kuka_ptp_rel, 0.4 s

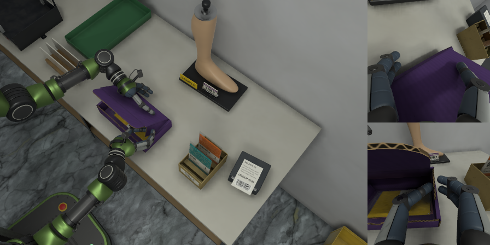R joints -4 -6 104 63 -47 34, 628 -106 119, 95 8 -29, 10 -99 4, 9, tips 0 0 141, 12 25 147, -12 27 147. L joints -4 36 52 74 -86 52, 723 -5 88, 38 -59 -71, -46 -79 41, 115, tips 0 67 146, 12 -65 147, -12 -65 147. Torso joints 632. Base. Camera 379 -602 1267, 29 33 -90, 74 -67 0

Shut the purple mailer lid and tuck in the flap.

R: PTP_REL {A1 -1.41, A2 -3.90, A3 8.55, A4 -5.59, A5 -3.97, A6 9.57}
R: GRIP(24.3)
R: SET_thumb({thumb_x 0.0, thumb_y -13.6, thumb_z 3.1})
R: SET_index({index_x 0.0, index_y -6.0, index_z -0.3})
R: SET_middle({middle_x 0.0, middle_y -7.1, middle_z -0.3})
L: PTP_REL {A1 0.00, A2 0.12, A3 -0.24, A4 0.04, A5 0.06, A6 -0.01}
L: GRIP(114.4)
